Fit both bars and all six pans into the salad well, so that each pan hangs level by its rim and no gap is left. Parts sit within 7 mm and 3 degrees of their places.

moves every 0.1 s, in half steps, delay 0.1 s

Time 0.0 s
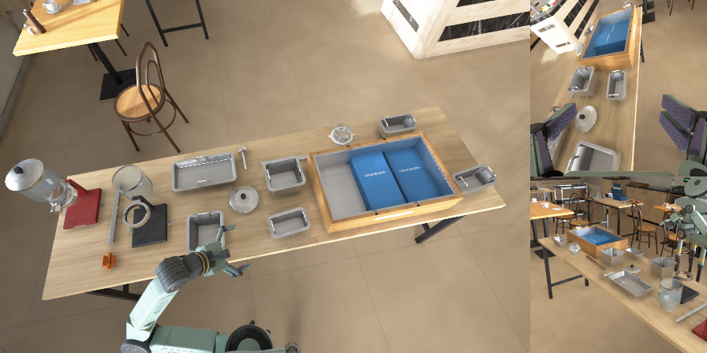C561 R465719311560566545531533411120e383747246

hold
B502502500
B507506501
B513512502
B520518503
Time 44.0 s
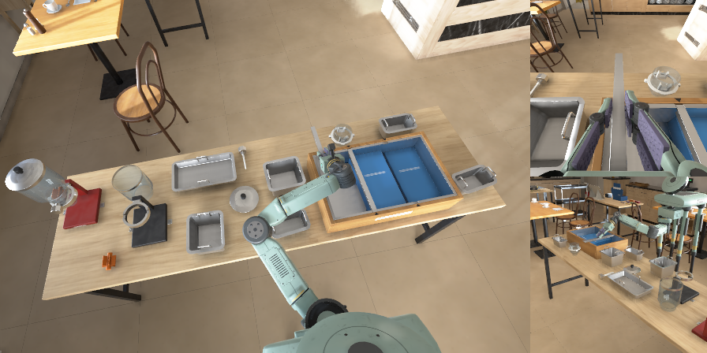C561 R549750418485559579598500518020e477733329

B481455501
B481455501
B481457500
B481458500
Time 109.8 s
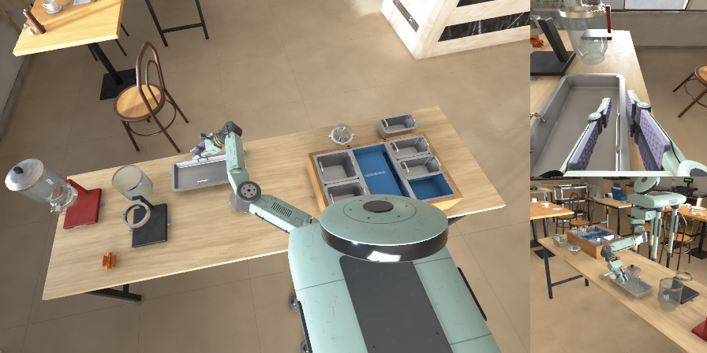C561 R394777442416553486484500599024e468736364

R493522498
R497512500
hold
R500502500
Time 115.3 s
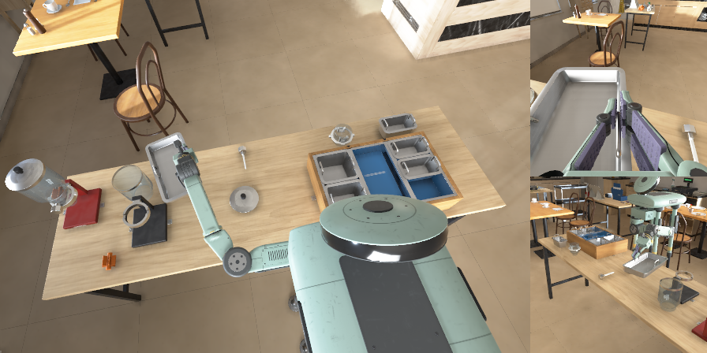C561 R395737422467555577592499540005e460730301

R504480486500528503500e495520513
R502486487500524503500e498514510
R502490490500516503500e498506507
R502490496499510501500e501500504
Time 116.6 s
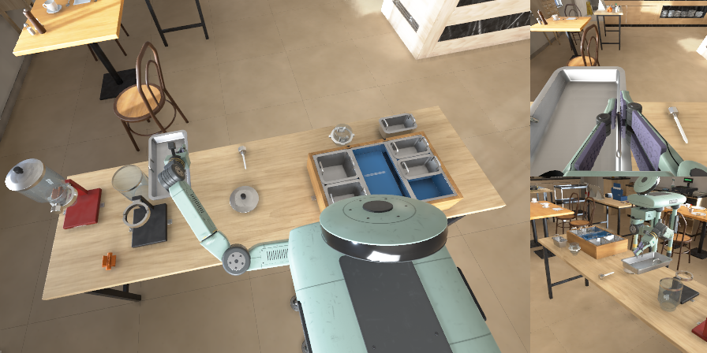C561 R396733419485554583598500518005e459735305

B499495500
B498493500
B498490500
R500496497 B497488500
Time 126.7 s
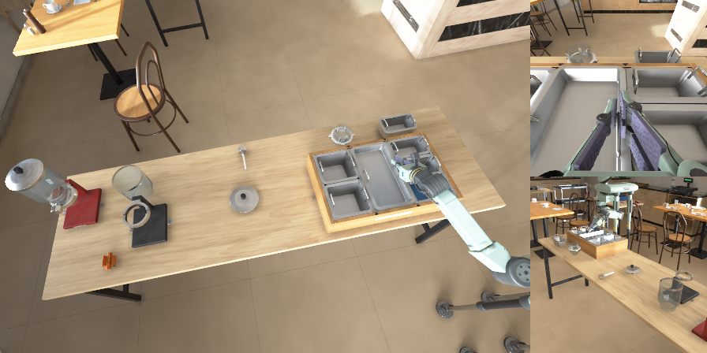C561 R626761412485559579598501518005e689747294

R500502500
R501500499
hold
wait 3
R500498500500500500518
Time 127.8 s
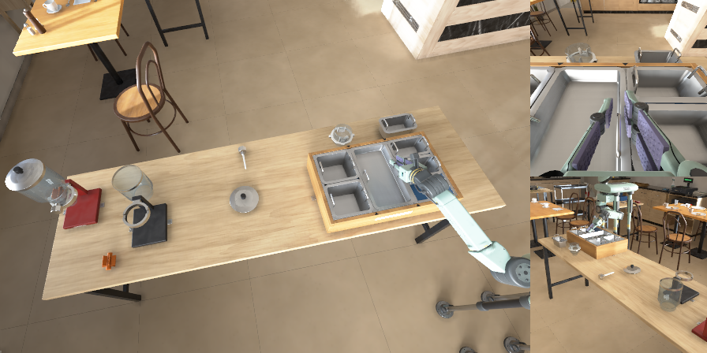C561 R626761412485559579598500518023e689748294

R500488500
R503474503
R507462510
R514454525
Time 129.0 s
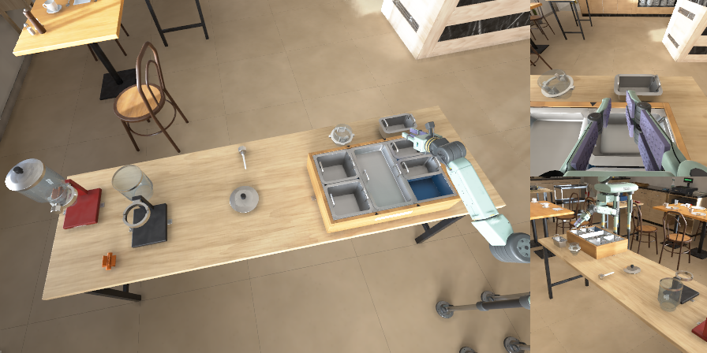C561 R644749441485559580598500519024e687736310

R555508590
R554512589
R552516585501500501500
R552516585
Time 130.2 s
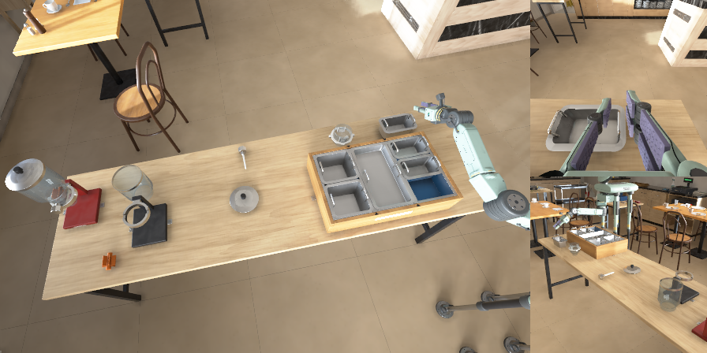C561 R670756484485557581598500518024e694734346

hold
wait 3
R498510507
R496522514
R496540522
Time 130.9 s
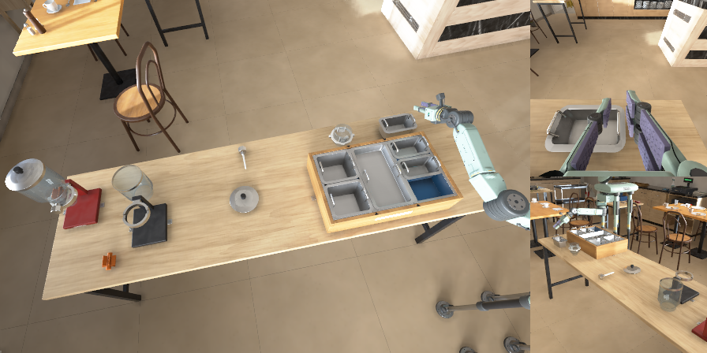C561 R670757484485557581598500518024e695734346

R496552528
R494556527
R497554524
R498544518500500500500
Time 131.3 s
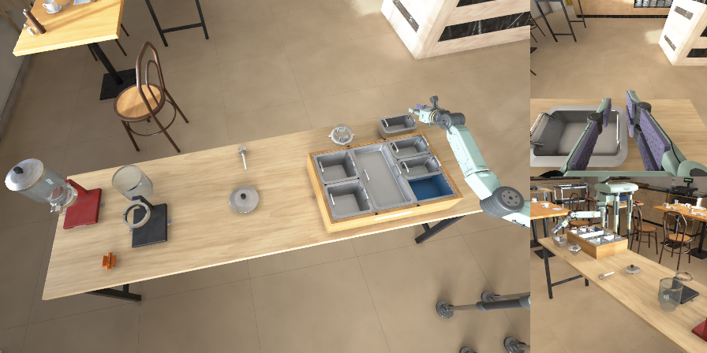C561 R669767490485557581598500518024e697739352

R498534513
R497522506
R500512503
hold
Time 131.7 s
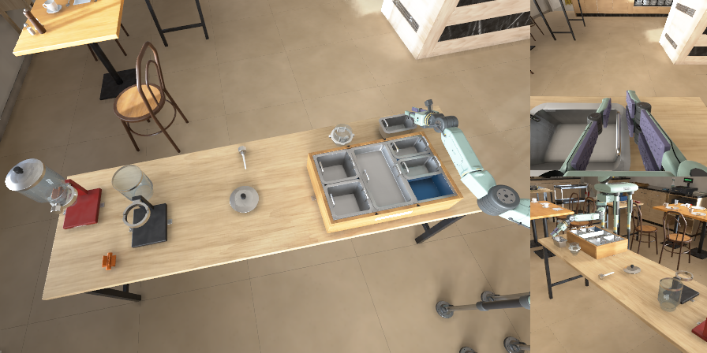C561 R669775493485557581598500518024e698744355

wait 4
R499504501
hold
hold
R500504500500500500476
hold
hold
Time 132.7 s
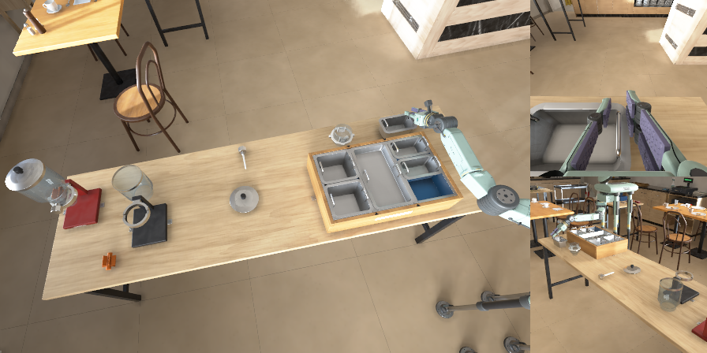C561 R668775493485557581598500518024e698744355

R497504500
hold
hold
hold
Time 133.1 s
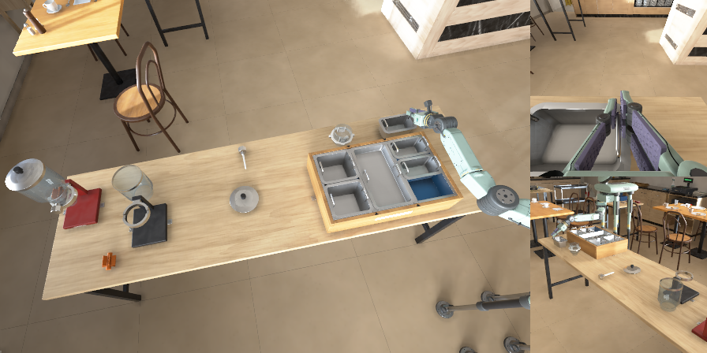C561 R668775493485557581598500518005e698744355

hold
R500502500
R500494500
R500486500
R500468500
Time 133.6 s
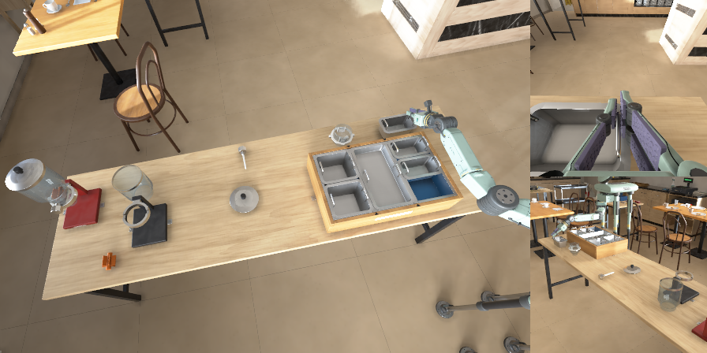C561 R668775493486557581598500518005e698744355

R500458500
R500462500
R500474500499500501500
hold
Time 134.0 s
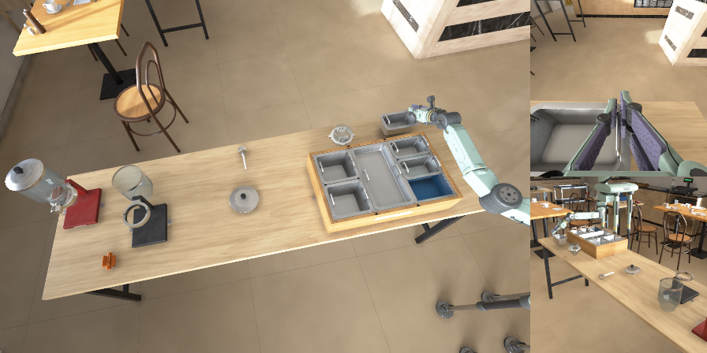C561 R668768493486557581598500518005e698741356

R501494501
hold
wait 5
R500496500
hold
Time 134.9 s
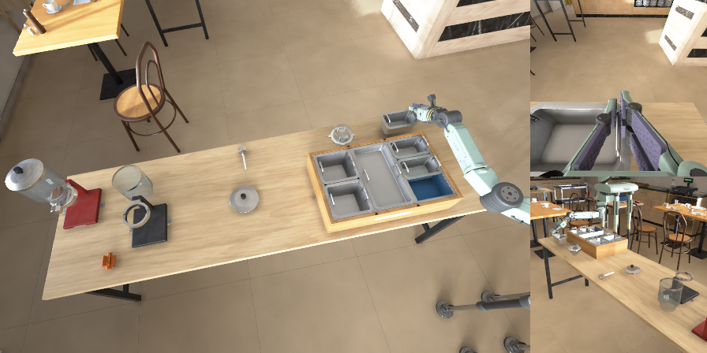C561 R668767493485558580598500518005e699740356

hold
hold
R499492499
R500480497
R501462499
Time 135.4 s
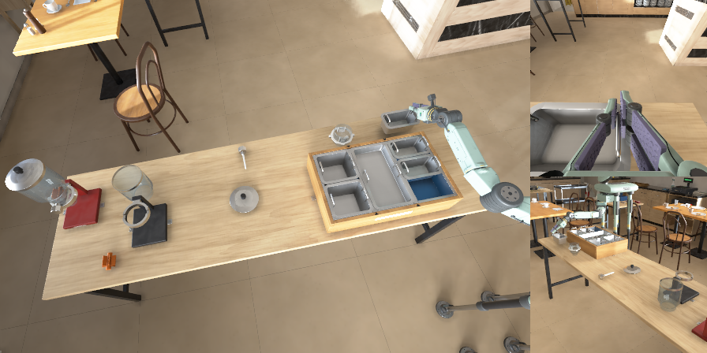C561 R668766493485558580598500518005e699740356

R501448499
R499434493
R501422483
R502422466
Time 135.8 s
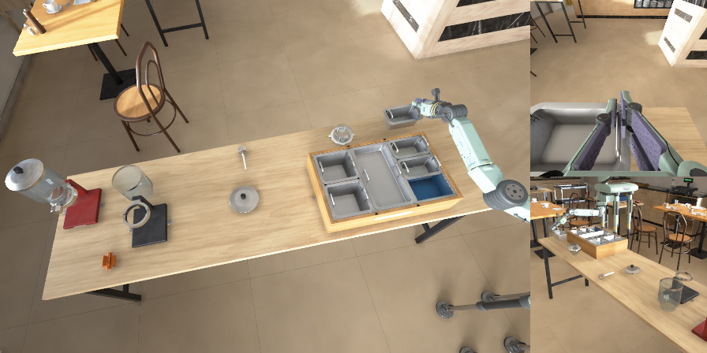C561 R668756492485558580598500518005e699734356

R503428449
R503438429
R504448415
R506454405
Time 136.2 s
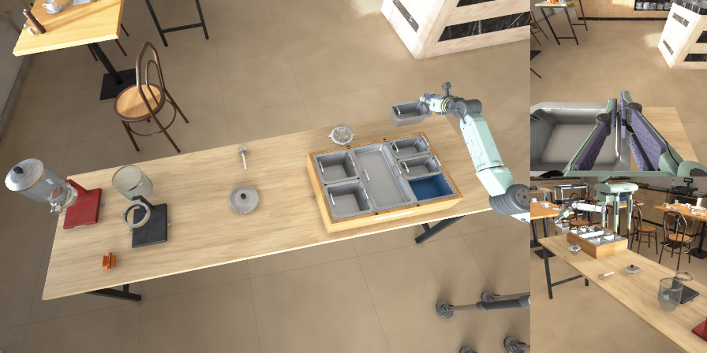C561 R669740482485557580598500518005e696726346

R506456397
R506462397
R505466395
R507474394
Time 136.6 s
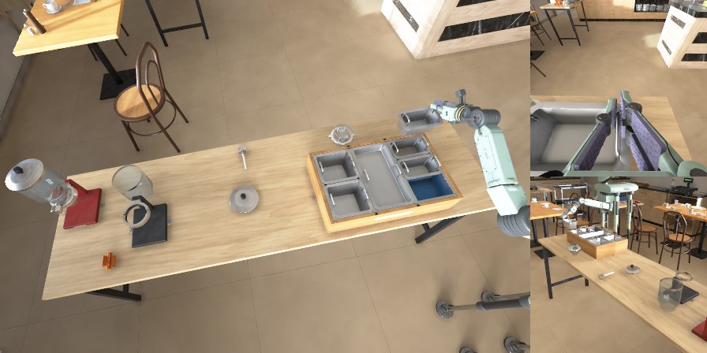C561 R670731460485557581598500519005e691721325

R507480391
R507486391
R505494393
R504502391
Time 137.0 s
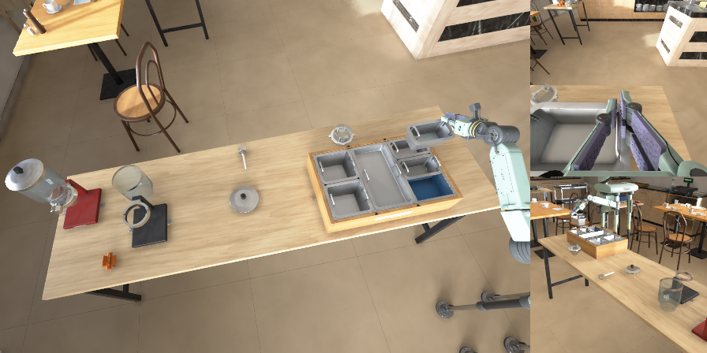C561 R672726437485557581598500518005e691720303

R503508390
R504514388500500500500
R505518393
R505528404
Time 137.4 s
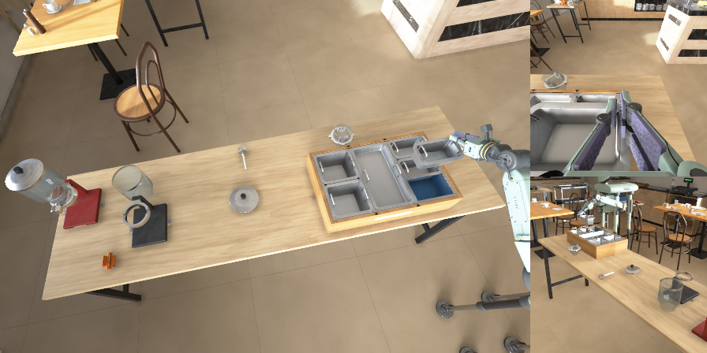C561 R673728414484557581598500519005e694725281

R505538420
R506550435
R504560453
R503572473
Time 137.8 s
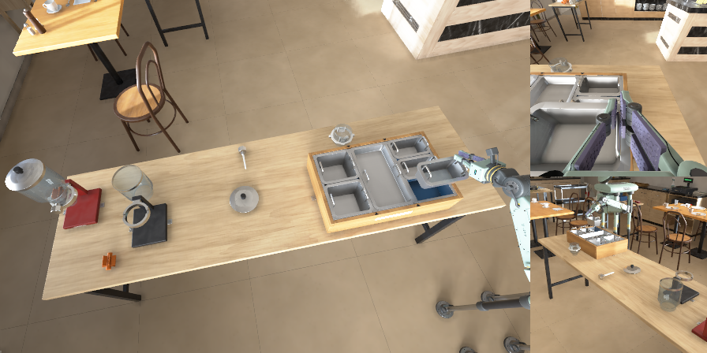C561 R675735396485557581598500519005e701735264

R502576490e505558485
R500572497
R500564500e503556497
R500546500e501548501
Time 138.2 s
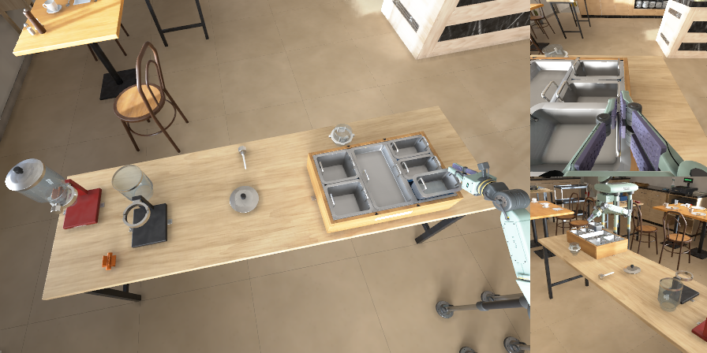C561 R675751393485557581598500518005e703747260

R501532499e503530500
R500520500e501520499
R500510500e500520503
hold
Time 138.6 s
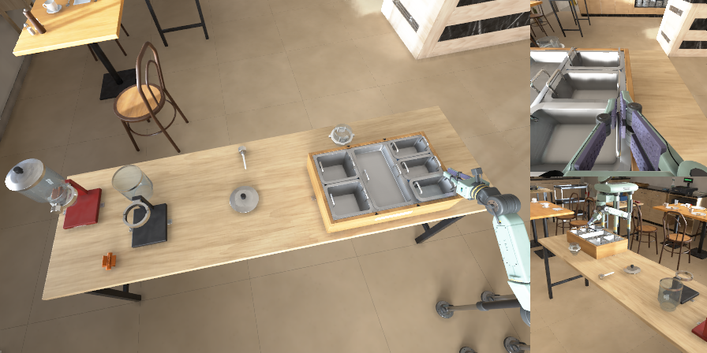C561 R675759393485557581598500518005e703755260

hold
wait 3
R500500500
R500502500
R500504500
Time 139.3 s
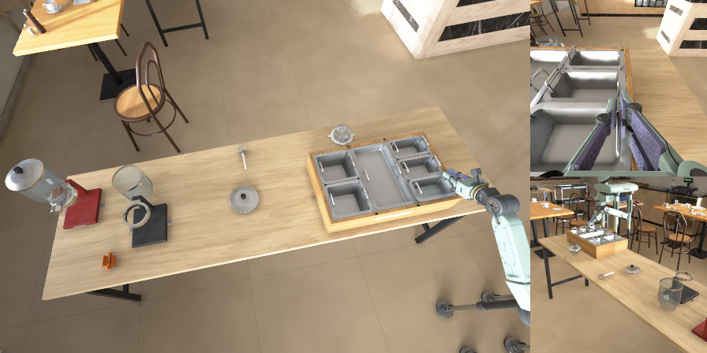C561 R675760393485557581598500518005e703756261

R500504500
R500506500500500500500
R500508500
R499508499
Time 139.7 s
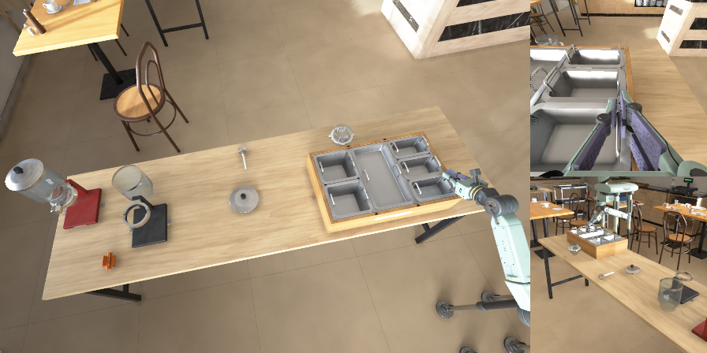C561 R675761393485557581598499518005e703757261

R500506500
hold
hold
hold
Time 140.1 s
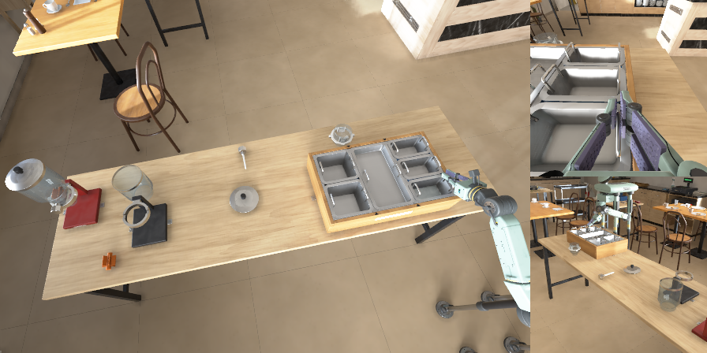C561 R675762393485557581598499518005e704758260

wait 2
R500500500500500500540
R500498500500500500540
R500496500500500500540
R500496500500500500540
R499494499500500500540
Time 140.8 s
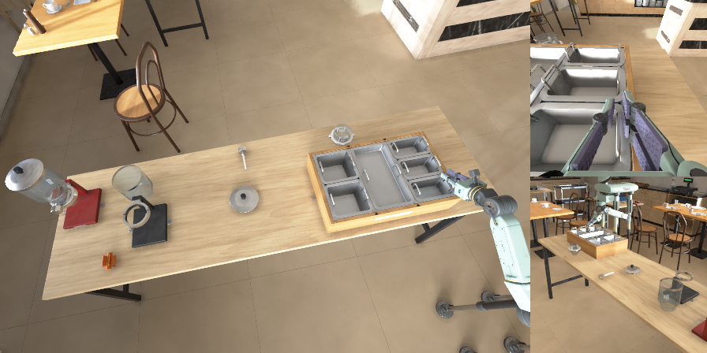C561 R675762393485557581598499518017e704758260

R500488497500500500540
R502476496500500500540
R502462493500500500540
R502450485500500500540e500484494
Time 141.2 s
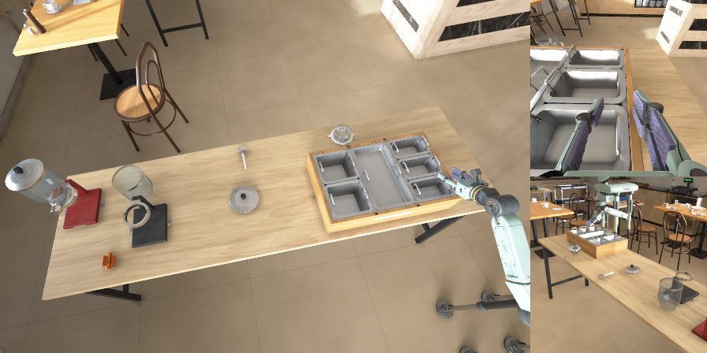C561 R675759392485557581598499518052e703756260

R506442473500500500539e502496496
R508436461e503512497
R509436451e503526503
R510440440e502542509
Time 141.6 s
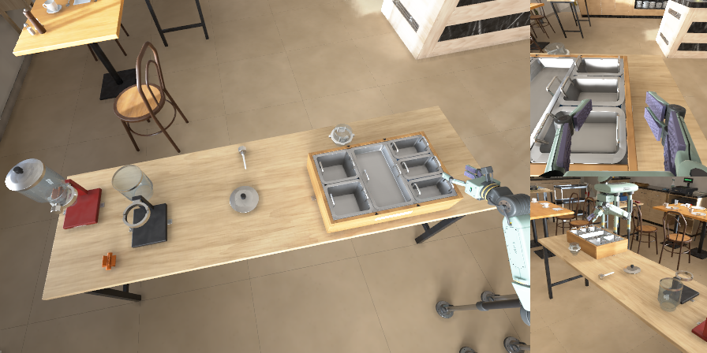C561 R676747387485557581598499519088e704755260

R510442431e504540504
R513444428e503530506
R512446433e500518506
R510452440e501504499
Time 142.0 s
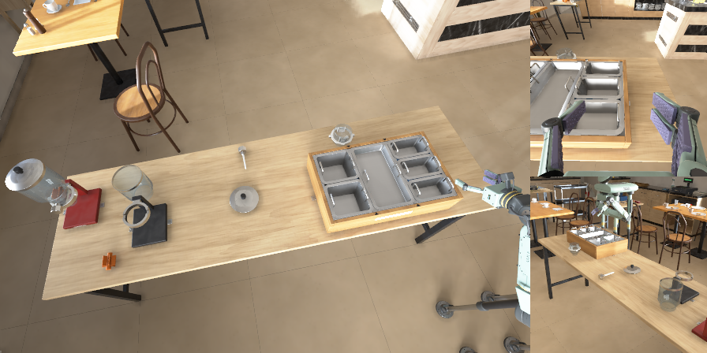C561 R679734373485557581598499519100e705762261

R508462452e500498500
R506474468
R504486480
R500494492
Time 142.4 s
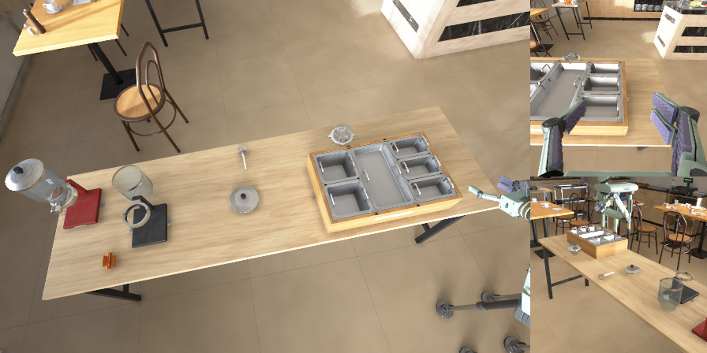C561 R681725362485557581598499518100e705763260

R500498497
hold
hold
hold
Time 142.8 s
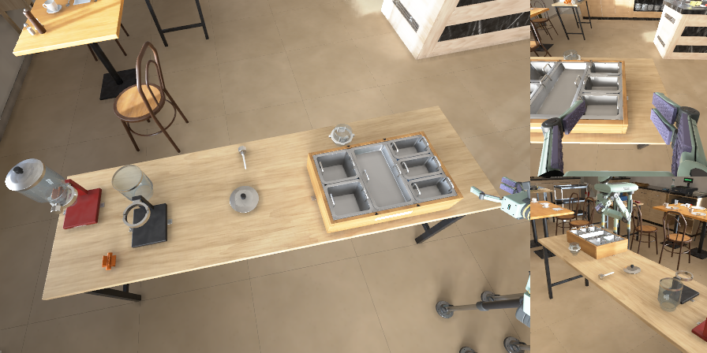C561 R681725361485557581598499518100e705762260

hold
hold
hold
hold
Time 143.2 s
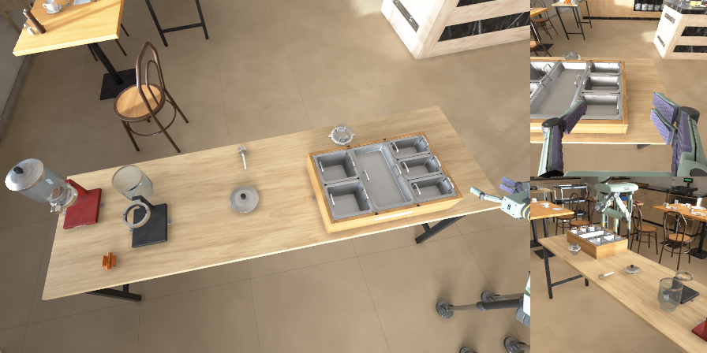C561 R681725361485557581598499518100e705762260

hold
hold
hold
hold
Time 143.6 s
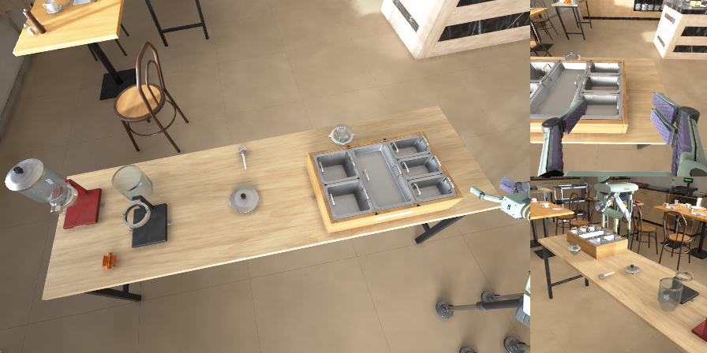C561 R681725361485557581598499518100e705762260

done
